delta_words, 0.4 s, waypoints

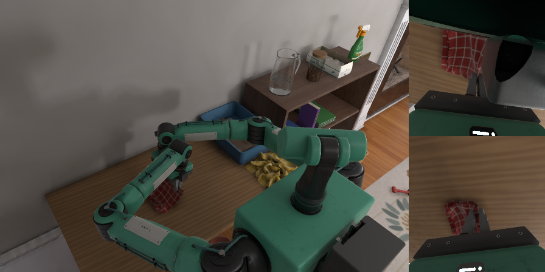R -132 1087 994, -7 100 -5, 78 9 62, 11. L -71 1090 907, -6 100 -5, 78 8 62, 4. Base. Camera 1158, 3 66 75, 100 -4 0

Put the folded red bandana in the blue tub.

R left 15 up 117 near 8 tipaway 2 tipright 5 close 3 L left 15 up 118 near 8 tipaway 7 tipright 1 open 1 B500500500
